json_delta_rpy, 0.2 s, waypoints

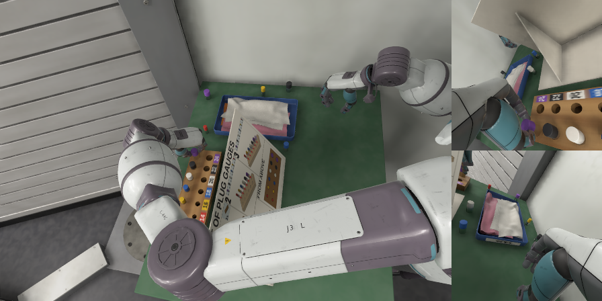R 442 -101 88, 0 -1 -100, 100 9 0, 36, tips 21 29 154, 30 86 154, 6 86 154. L 692 354 65, 21 -10 -97, 29 96 -3, 7, tips 22 -39 153, 25 -76 154, 9 -55 79. Base. Camera 122 564 945, 47 -27 -84, -68 -72 -14

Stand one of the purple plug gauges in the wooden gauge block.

{"right": {"position": {"x": -0.1, "y": -0.2, "z": -0.3}, "thumb": {"thumb_x": 0.3, "thumb_y": -0.1, "thumb_z": -0.5}, "index": {"index_x": -0.1, "index_y": 0.1, "index_z": 0.0}, "middle": {"middle_x": 0.3, "middle_y": -0.3, "middle_z": 0.0}}, "left": {"position": {"x": 0.0, "y": 0.5, "z": -2.0}, "grip": 0.00, "thumb": {"thumb_x": 3.3, "thumb_y": -21.0, "thumb_z": -7.0}, "index": {"index_x": 3.0, "index_y": 20.9, "index_z": -7.9}, "middle": {"middle_x": 0.0, "middle_y": 0.0, "middle_z": -0.1}}}
